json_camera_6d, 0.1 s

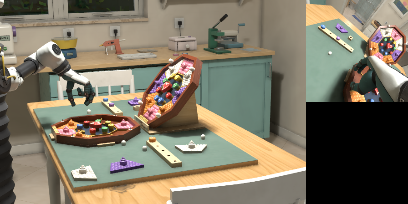R -278 2 1946, 2 97 23, 95 -9 31, 34, tips 15 22 124, 23 71 125, 6 71 125, -10 41 64, -21 39 59. Base. Camera 1331, -2 -97 -24
{"arm": {"position": [-0.278, 0.002, 1.946], "rotation": [-0.319, -0.215, 0.923, 0.947, -0.089, 0.307], "gripper": 0.034, "thumb": [0.015, 0.022, 0.124], "index": [0.023, 0.071, 0.125], "middle": [0.006, 0.071, 0.125], "ring": [-0.010, 0.041, 0.064], "little": [-0.021, 0.039, 0.059]}, "base": [0.000, 0.000, 0.000]}

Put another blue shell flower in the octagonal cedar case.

{"arm": {"position": [-0.266, -0.012, 1.999], "rotation": [-0.417, -0.206, 0.886, 0.909, -0.111, 0.402], "gripper": 0.034, "thumb": [0.014, 0.022, 0.124], "index": [0.023, 0.071, 0.125], "middle": [0.006, 0.071, 0.125], "ring": [-0.010, 0.041, 0.065], "little": [-0.021, 0.039, 0.059]}, "base": [0.000, 0.000, 0.000]}
